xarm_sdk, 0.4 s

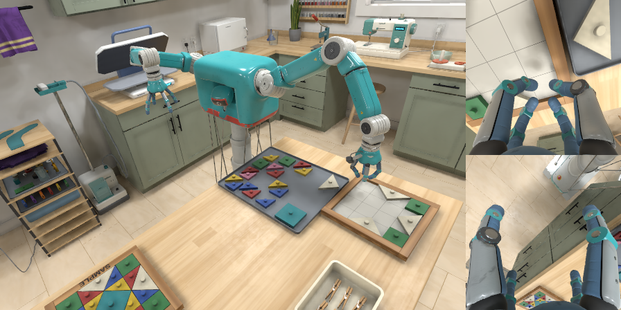R 417 -40 297, 0 0 -100, 0 100 0, 126, tips 0 -73 123, 72 0 123, 0 72 123, -72 0 123. L 57 744 82, -1 1 -100, 42 -91 -1, 26, tips 0 20 123, 19 0 123, 0 -20 123, -19 0 123. Base. Camera 922 1034 766, -53 -64 -56, -73 68 -10
right.set_servo_cartesian([416.8, -40.0, 297.1, -180.0, -0.1, 179.9])
right.set_gripper_position(850)
right.move_thumb(0.0, -72.6, 123.2)
right.move_index(72.4, 0.0, 123.3)
right.move_middle(0.0, 72.4, 123.3)
right.move_ring(-72.4, 0.0, 123.3)
left.set_servo_cartesian([57.4, 743.6, 82.2, -179.3, 0.3, 25.1])
left.set_gripper_position(176)
left.move_thumb(0.0, 19.8, 123.4)
left.move_index(19.4, 0.0, 122.6)
left.move_middle(0.0, -19.6, 123.2)
left.move_ring(-18.9, 0.0, 122.8)
base.move(0.0, 0.0, 0.0)

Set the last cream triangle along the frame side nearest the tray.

right.set_servo_cartesian([417.1, -39.8, 297.0, -180.0, -0.1, 179.9])
left.set_servo_cartesian([92.2, 657.1, 77.5, -179.9, 0.2, 37.2])
left.set_gripper_position(175)
left.move_thumb(0.0, 19.9, 123.5)
left.move_index(19.6, 0.0, 122.6)
left.move_middle(0.0, -19.1, 123.3)
left.move_ring(-19.9, 0.0, 122.8)
base.move(-0.1, 0.0, 0.0)
